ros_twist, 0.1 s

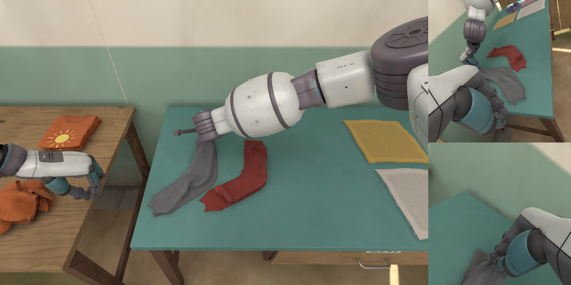R 806 36 865, 20 0 -98, 98 -1 20, 0, tips 20 48 154, 31 63 155, 6 61 154. L 470 320 984, 0 -1 -100, -58 82 -1, 0, tips 20 -51 153, 30 -65 155, 6 -64 154. Base. Head 0 46. Camera 189 0 1460, 70 0 -72, 0 -100 0

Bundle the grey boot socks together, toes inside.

right_twist: {linear: {x: 0.031, y: 0.012, z: -0.063}, angular: {x: 0.00, y: 0.00, z: 0.00}}
right_gripper: {position: 0.000}
right_thumb: {thumb_x: 0.000, thumb_y: 0.000, thumb_z: 0.000}
right_index: {index_x: 0.000, index_y: 0.000, index_z: 0.000}
right_middle: {middle_x: 0.000, middle_y: 0.000, middle_z: 0.000}
left_twist: {linear: {x: 0.000, y: 0.000, z: 0.000}, angular: {x: 0.00, y: 0.00, z: 0.00}}
left_gripper: {position: 0.000}
left_thumb: {thumb_x: 0.000, thumb_y: 0.000, thumb_z: 0.000}
left_index: {index_x: 0.000, index_y: 0.000, index_z: 0.000}
left_middle: {middle_x: 0.000, middle_y: 0.000, middle_z: 0.000}
cmd_vel: {linear: {x: 0.000, y: 0.000}, angular: {z: 0.00}}
head: {pan: 0.00, tilt: 0.00}
